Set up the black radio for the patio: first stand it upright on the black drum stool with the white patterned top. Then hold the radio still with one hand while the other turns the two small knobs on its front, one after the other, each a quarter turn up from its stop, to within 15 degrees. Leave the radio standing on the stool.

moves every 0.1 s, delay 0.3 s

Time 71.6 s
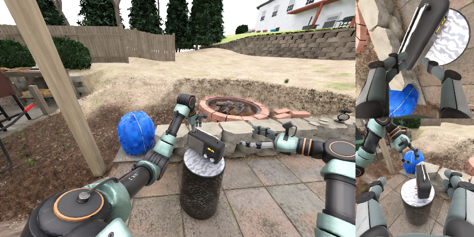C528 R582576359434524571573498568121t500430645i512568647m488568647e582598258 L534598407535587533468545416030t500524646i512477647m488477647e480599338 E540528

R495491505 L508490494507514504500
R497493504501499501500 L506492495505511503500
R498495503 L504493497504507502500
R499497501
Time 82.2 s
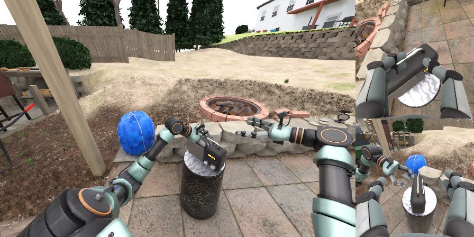C528 R579569365431521569571500571121t500430645i512568647m488568647e582590262 L545602383580553527512530405034t500526645i512475647m488475646e449617325 E540528

L500494486490491486500
L500494486490491486500
L499494487490491486500
L499494487490491486500
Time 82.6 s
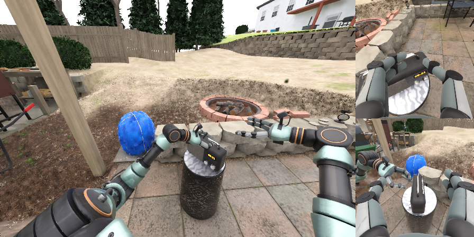C528 R579569365431521569571500571121t500430645i512568647m488568647e582590262 L546600378585542531529511405034t500526645i512475647m488475646e442619321 E540528

L498495486490491486500
L497495486490492486500
L496494486490492486500
L495494486490491486500
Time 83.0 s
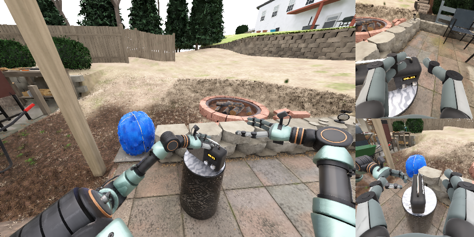C528 R579569365431521569571500571121t500430645i512568647m488568647e582590262 L546598373588529537542490410034t500526645i512475647m488475646e436621315 E540528

L494494486490491485500
L494494487490491486500
L493494487490491486500
L493494487490491486500
